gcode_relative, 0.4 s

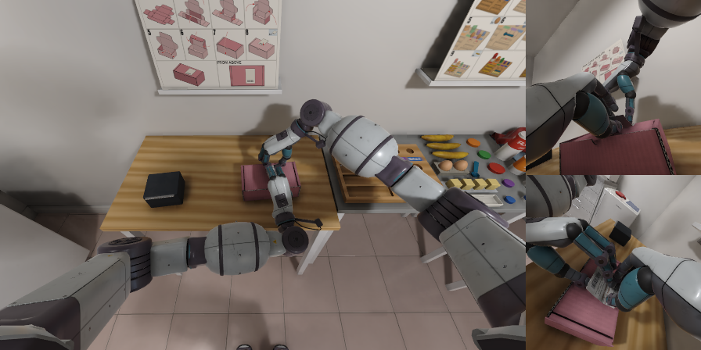R 666 -44 95, 0 5 -100, -9 99 5, 15, tips 21 41 153, 30 75 155, 6 76 155. L 616 -49 106, 92 11 -39, -34 -31 -89, 23, tips 22 -35 154, 30 -78 154, 6 -78 155. Base. Head 0 52. Camera 131 0 718, 62 0 -79, 0 -100 0

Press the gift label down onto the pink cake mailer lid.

T1 G91 G1 X0.0 Y0.0 Z0.0 A0.0 B0.0 C0.0 S18.2
T2 G91 G1 X-9.4 Y-1.0 Z0.8 A0.0 B0.0 C0.0 S20.5
T2 M100 (thumb) -0.9 -0.9 -1.0
